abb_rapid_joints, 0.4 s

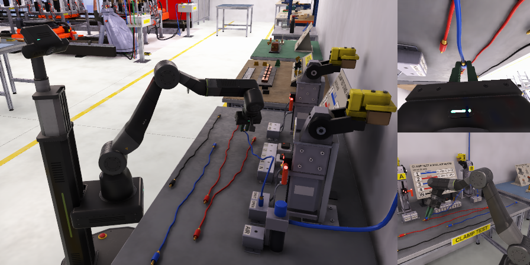R joints -1 41 53 36 85 89, 664 83 910, 2 58 -81, -100 3 0, 14. Torso joints 271. Base. Camera 249 -1301 1548, 13 90 -42, 99 -14 -1
MoveAbsJ [-0.6,41.2,53.1,35.7,85.1,89.3], vmax, fine, tool0;
g_MoveTo 14.2;
Set_torso [270.9];
Set_base [0.0,0.0,0.0];

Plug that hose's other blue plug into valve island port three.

MoveAbsJ [-3.1,41.6,41.5,22.1,98.4,86.9], vmax, fine, tool0;
g_MoveTo 0.0;
Set_base [0.0,-0.2,0.0];
